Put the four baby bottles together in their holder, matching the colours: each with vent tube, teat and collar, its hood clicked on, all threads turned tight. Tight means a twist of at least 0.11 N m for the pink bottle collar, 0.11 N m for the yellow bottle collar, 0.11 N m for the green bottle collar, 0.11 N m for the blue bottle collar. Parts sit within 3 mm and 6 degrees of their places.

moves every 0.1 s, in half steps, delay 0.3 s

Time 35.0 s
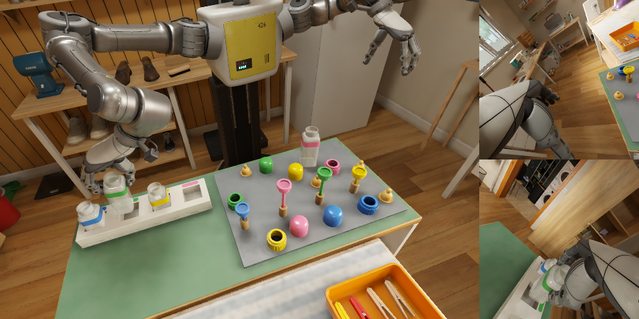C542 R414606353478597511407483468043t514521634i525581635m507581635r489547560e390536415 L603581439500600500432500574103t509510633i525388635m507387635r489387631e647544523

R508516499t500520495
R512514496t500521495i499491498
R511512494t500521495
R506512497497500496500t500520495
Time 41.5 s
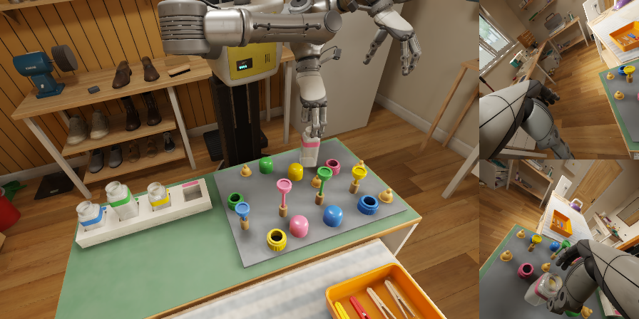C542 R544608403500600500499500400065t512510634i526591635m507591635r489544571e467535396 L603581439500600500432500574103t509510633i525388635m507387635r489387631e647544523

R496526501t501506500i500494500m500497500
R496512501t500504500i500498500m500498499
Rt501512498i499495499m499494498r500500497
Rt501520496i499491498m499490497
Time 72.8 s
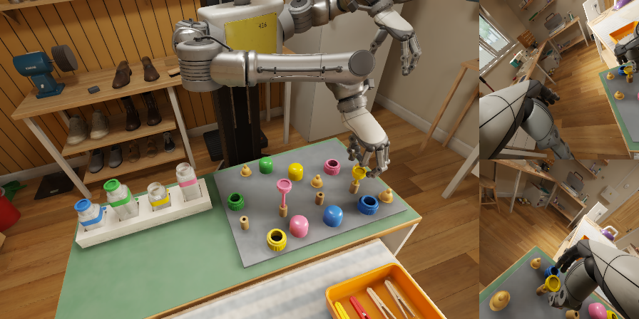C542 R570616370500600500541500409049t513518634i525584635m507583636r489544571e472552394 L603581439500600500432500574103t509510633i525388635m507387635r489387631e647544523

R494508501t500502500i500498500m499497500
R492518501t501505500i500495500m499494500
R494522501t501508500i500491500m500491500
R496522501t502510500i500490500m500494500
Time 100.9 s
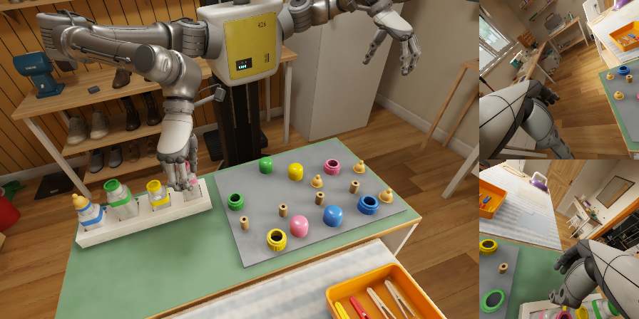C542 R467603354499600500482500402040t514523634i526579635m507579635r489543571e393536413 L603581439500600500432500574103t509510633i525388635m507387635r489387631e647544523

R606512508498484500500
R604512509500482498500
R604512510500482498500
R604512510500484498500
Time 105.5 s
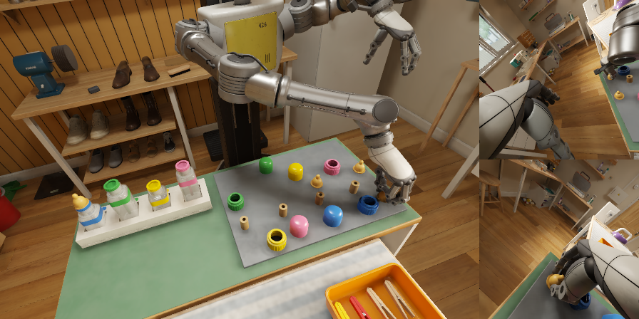C542 R588637362500600500544500410018t516533634i526566635m507568635r489543569e493565402 L603581439500600500432500574103t509510633i525388635m507387635r489387631e647544523

R486456500500502500500t501512497r500500497
R468432500500506500500t501512497r500501497
R444422501500510500500t501513497r500501497
R421428500502512500500t501513496
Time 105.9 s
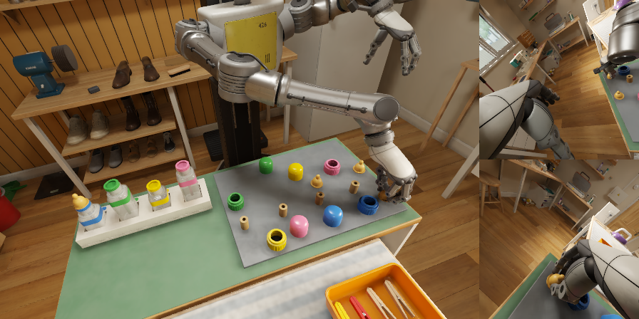C542 R588635362500600500544500410018t516533634i526566635m507568635r489543566e493564401 L603581439500600500432500574103t509510633i525388635m507387635r489387631e647544523

R405442496502512500500t501513496r500501498
R397456495502512500500t501513496
R393466498500514502500t501512497r500501499
R391472498500514502500t501512497r500502499
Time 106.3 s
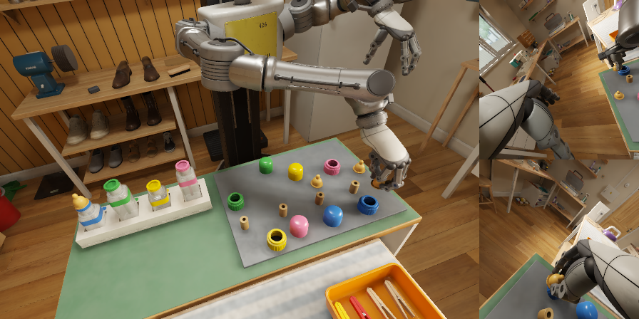C542 R575619362500600500537499407018t516533634i526566635m507568635r489544562e477550396 L603581439500600500433500574103t509510633i525388635m507387635r489387631e647544523

R389478498502514502500t501512497
R387480497502514502500t501513496i499494499
R387482497502514502500t501513496
R387484497502514502500t501513496
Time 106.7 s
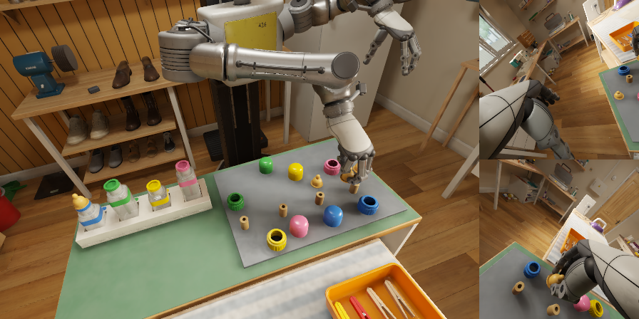C542 R556613361501600499529499404018t516533634i526566635m507568635r489546561e461545393 L603581439500600500433500574103t509510633i525388635m507387635r489387631e647544523

R389484496502514502500t501512496
R389482498500514502500t501512496
R389482498500514502500t501512496
R389482498502514502500t501512497
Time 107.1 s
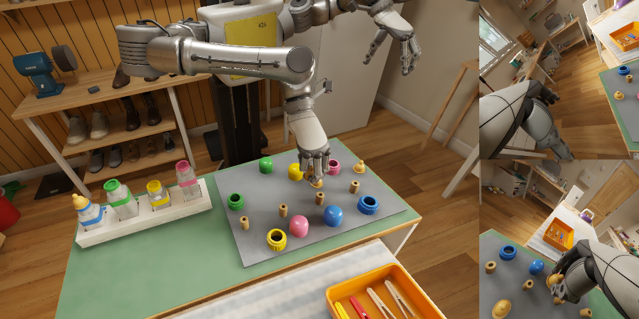C542 R529609360501600500518500402018t516534634i526566636m507568635r489547560e436540394 L603581439500600500433500574103t509510633i525388635m507387635r489387631e647544523

R389482497502514500500t501512497
R389482497500514500500t501512497
R389482498500512502500t501513496
R391482498502512502500t501513496
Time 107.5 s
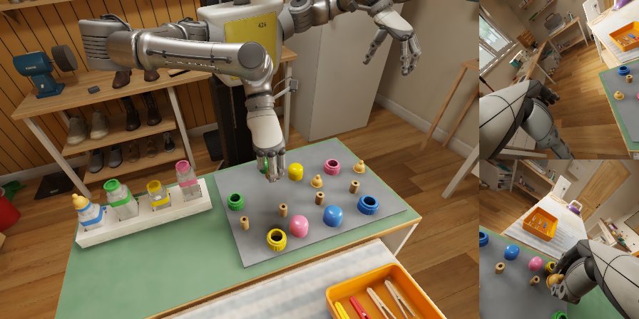C542 R508606359500600500509500400018t516533634i526566636m507568635r489547560e421537398 L603581439500600500433500574103t509510633i525388635m507387635r489387631e647544523

R391482498502514502500t501512496
R391482498500514500500t501512496
R393482498500514500500t501512497
R391482498500514502500t501512497
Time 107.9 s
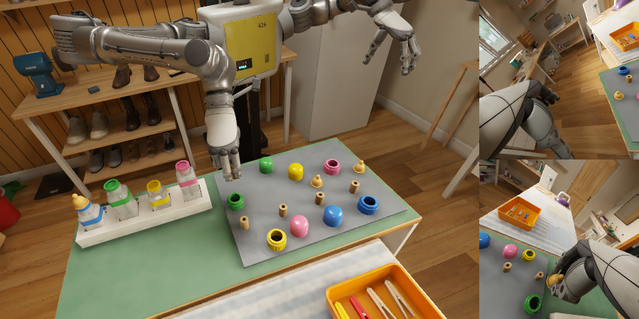C542 R482602358501600500498500400018t516533634i526566636m507568635r489547560e397535410 L603581439500600500433500574103t509510633i525388635m507387635r489387631e647544523

R393482500500514502500t501512497
R393482500500512502500t501512496
R393482498500512500500t501512496
R393482498500514500500t501512497
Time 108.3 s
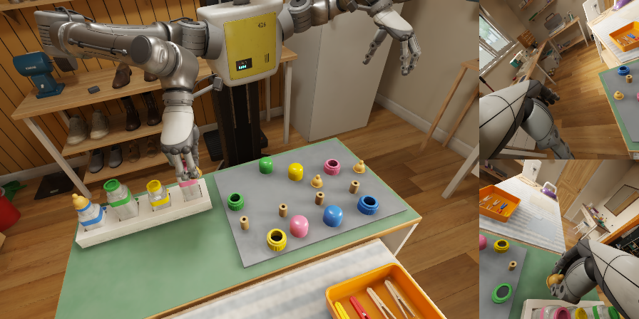C542 R458598357500600500488500401018t516533634i526566636m507568635r489547560e382534424 L603581439500600500433500574103t509510633i525388635m507387635r489387631e647544523

R391482498500514502500t501512497
R393484498500514502500t501512497
R397492499500514500500t501512497
R407502500500512500500t501512496
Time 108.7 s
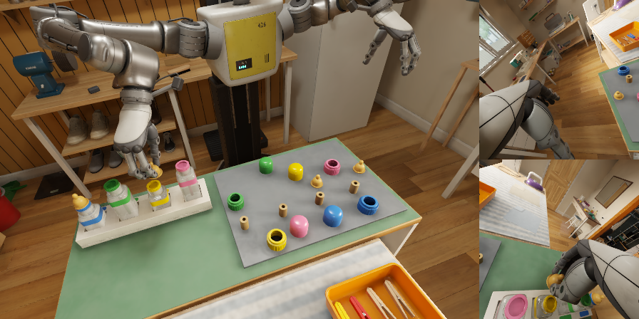C542 R434595356500600500478500402018t516533634i526566636m507568635r489547560e371533438 L603581439500600500433500574103t509510633i525388635m507387635r489387631e647544523

R430514501500508502500t501512496
R462522501t501512496
R486520502t501512497
Rt501512497
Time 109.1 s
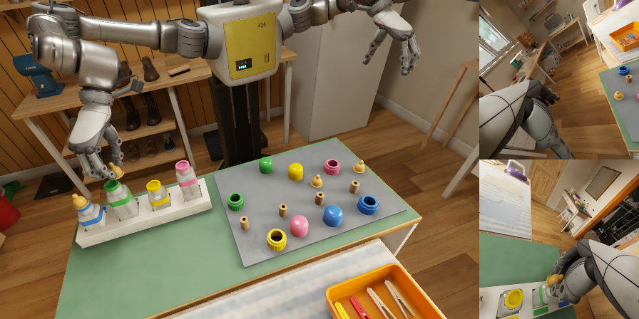C542 R413594356500600500469500405018t516533634i526566636m507568635r489547560e366533448 L603581439500600500432500574103t509510633i525388635m507387635r489387631e647544523

Rt501512497
Rt501512497
Rt501512497
R502498502t501512497
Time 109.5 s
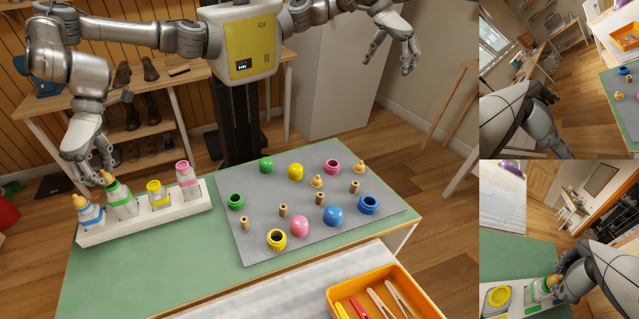C542 R410598355500600500469500405018t516533634i526566636m507568635r489547560e365533449 L603581439500600500432500574103t509510633i525388635m507387635r489387631e647544523

Rt501512496
R504498503t501512496
R506498503t501512496
Rt501512497
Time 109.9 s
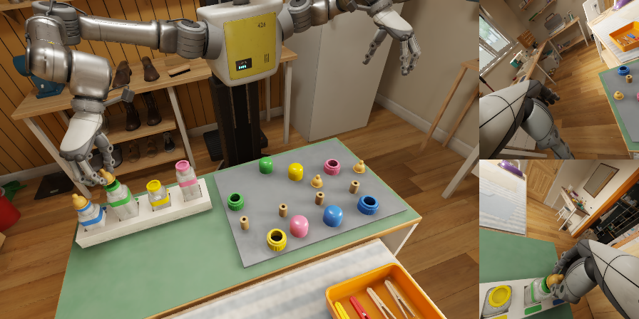C542 R410598355500600500469500405018t516533634i526566636m507568635r489547560e365533449 L603581439500600500433500574103t509510633i525388635m507387635r489387631e647544523

Rt501512497
R501498504500500498500t501512497
Rt501512497
Rt501512497
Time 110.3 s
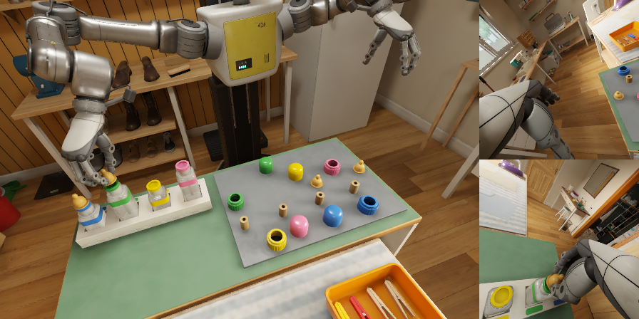C542 R411598355500600500469500405018t516533634i526566636m507568635r489547560e365533448 L603581439500600500432500574103t509510633i525388635m507387635r489387631e647544523

R498502500t501512497
R496508501498500500500t501512497
R498510500t501512496
R500510502t501512496
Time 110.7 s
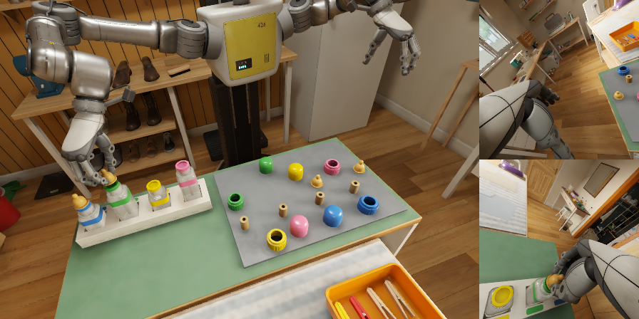C542 R411598355500600500469500405018t516533634i526566636m507568635r489547560e365533448 L603581439500600500432500574103t509510633i525388635m507387635r489387631e647544523

R501510504t501512496
R501508504t501512497
Rt501512497
Rt501512497
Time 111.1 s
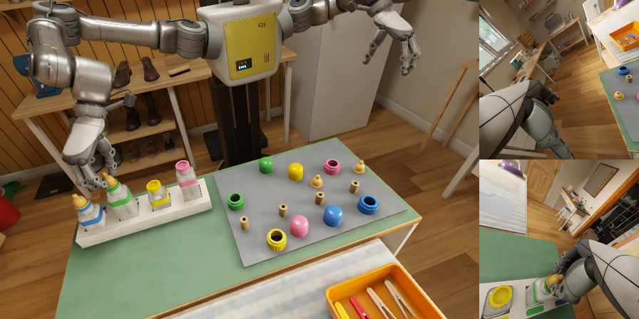C542 R410601355500600500469500405018t516533634i526566636m507568635r489547560e365533448 L603581439500600500432500574103t509510633i525388635m507387635r489387631e647544523

R500502502t501512497
Rt501512497
Rt500507498i499496499m500496499
R500500502t500501500i500499500m500499500
Rt500499500i500501500m500501500
hold
R501500504i500501500m500501500
R501498504t500499500i500502500m500501500
R501492504t499496500i500505500m500504500
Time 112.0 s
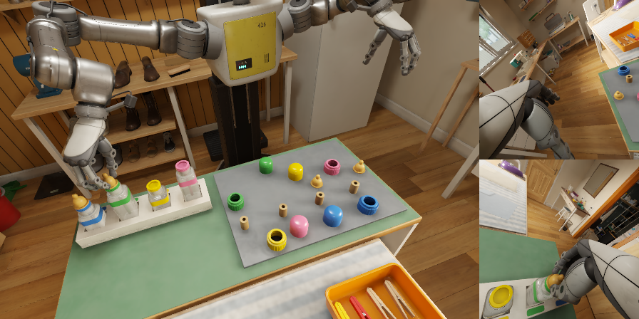C542 R410601355500600499469499405020t515532634i526567636m507569635r489547560e365533448 L603581439500600500432500574103t509510633i525388635m507387635r489387631e647544523

R503480504t499491500i500510500m500509500r500498504
R513466504500498500500r500499505
R536456509500494500500t499496500i499505500m500504500r500499506
R561458516500490500500r500499506
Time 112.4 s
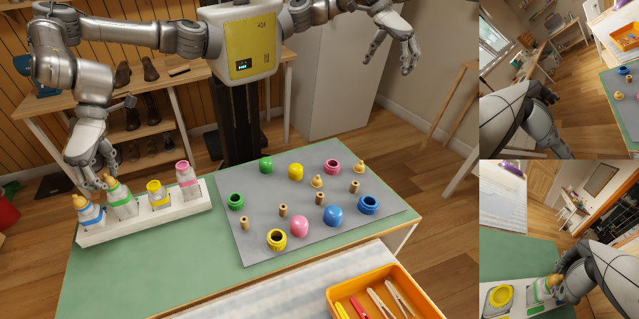C542 R410601355500600500469500405027t515529634i526571636m507572635r489547560e365533448 L603581439500600500432500574103t509510633i525388635m507387635r489387631e647544523

R585474521500488500500
R600492521500486500500r500498504
R604504523500484500500
R604510523500484500500e533498445
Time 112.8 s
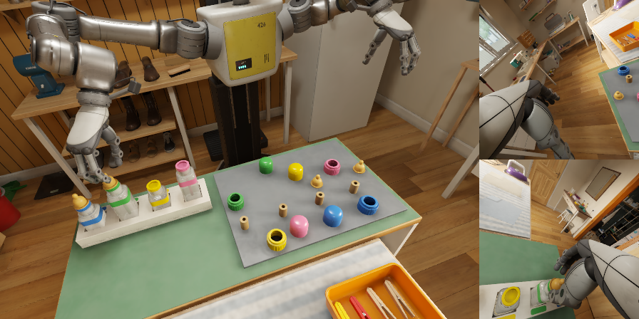C542 R419593357500600499474499404039t514523634i525578636m507578635r489545568e367533445 L603581439500600500432500574103t509510633i525388635m507387635r489387631e647544523

R602514525500486500500e541496440
R602512525500486500500i500501500m500501500e546498437
R602516525502484500500e548502437
R602516523502484498500e554502436
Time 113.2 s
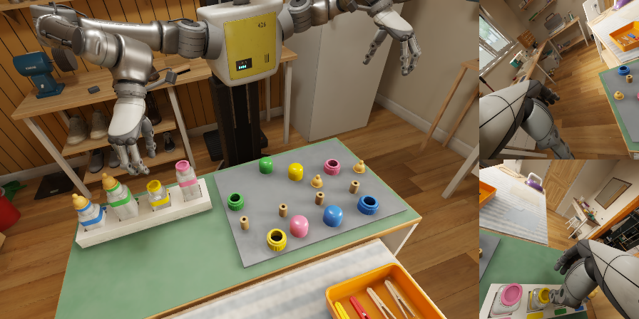C542 R442595362500600499485499401039t514523634i525578636m507578635r489543571e374533434 L603581439500600500432500574103t509510633i525388635m507387635r489387631e647544523

R602516523500484498500e562504435
R602514523500486500500e566504435
R602514525500486500500e572508436
R602516525500484498500e577506441
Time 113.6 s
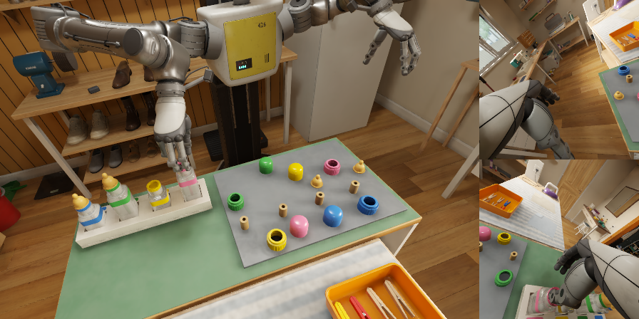C542 R461598366500600500494500400040t514523634i525579636m507579635r489543571e382533424 L603581439500600500432500574103t509510633i525388635m507387635r489387631e647544523

R602516523500484500500
R600514523500484500500
R602516523500484498500
R600516523500486498500
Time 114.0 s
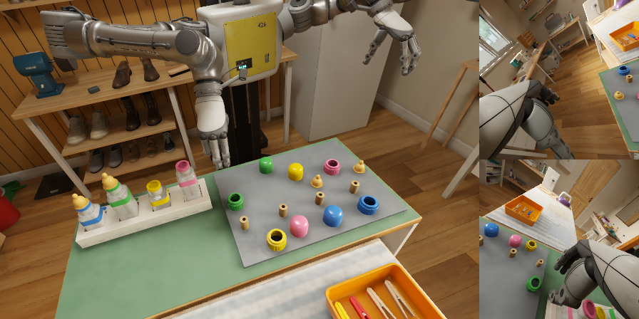C542 R484602371500600500506500400040t514523634i525579636m507579635r489543571e397534411 L603581439500600500432500574103t509510633i525388635m507387635r489387631e647544523

R600516523498486498500
R600514523498484498500
R602514525500484500500e595510473
R600514523500486500500e598508479
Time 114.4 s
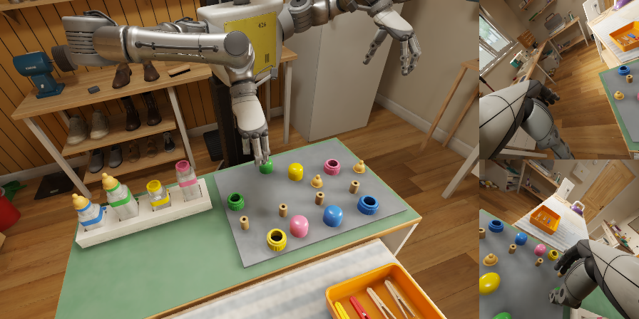C542 R508606376500600500518500402040t514523634i525579636m507579635r489543571e420537398 L603581439500600500432500574103t509510633i525388635m507387635r489387631e647544523

R600516523500486498500
R600516523500484498500
R598516523500484498500
R600516523500484498500
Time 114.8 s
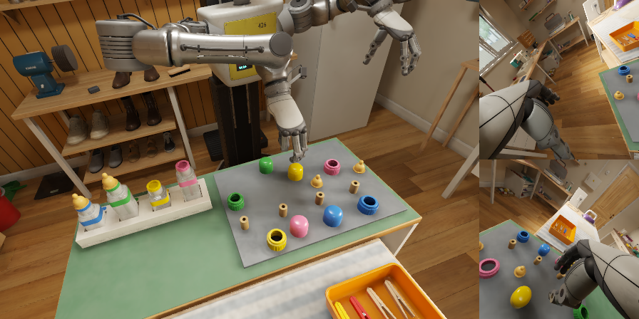C542 R531609381499600500529500404040t514523634i525579636m507579635r489543571e441539394 L603581439500600500432500574103t509510633i525388635m507387635r489387631e647544523

R600516521498484498500
R600516521498486498500
R598518521500486498500
R593524520500486498500
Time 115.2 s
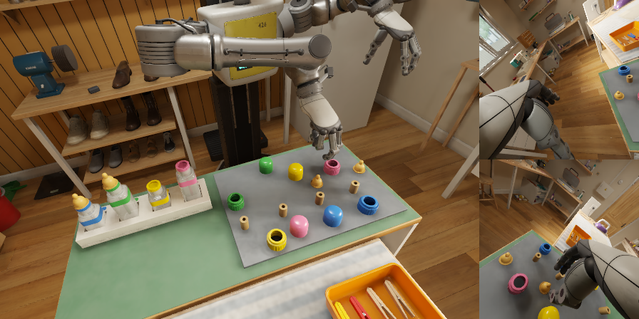C542 R550613385499600501539501408040t514523634i525579636m507579635r489543571e456542393 L603581439500600500432500574103t509510633i525388635m507387635r489387631e647544523

R583532517499486496500
R562538514499490496500
R531536508
R508526503
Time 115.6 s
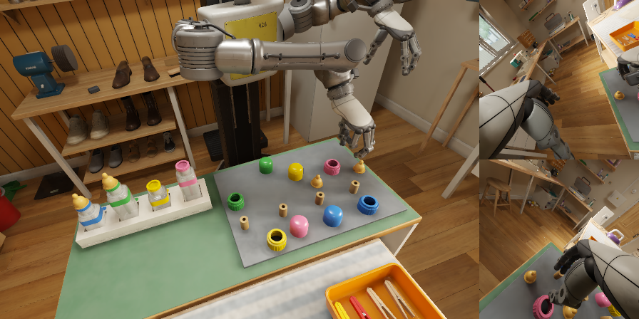C542 R572618389499600500549501413040t514523634i525579636m507579635r489543571e476547396 L603581439500600500432500574103t509510633i525388635m507387635r489387631e647544523

R498512500
hold
R496498501
hold
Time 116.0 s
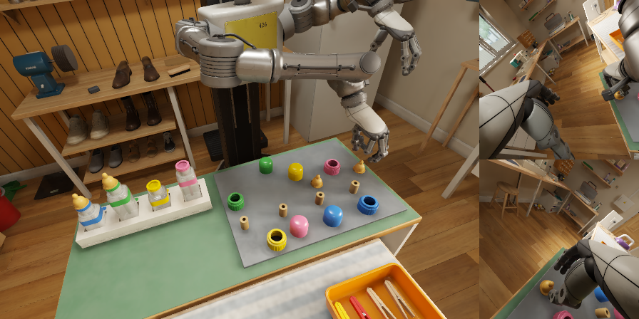C542 R581625391500600500552500415040t514523634i525579636m507579635r489543571e484553398 L603581439500600500432500574103t509510633i525388635m507387635r489387631e647544523

hold
hold
R494498501
R492498499
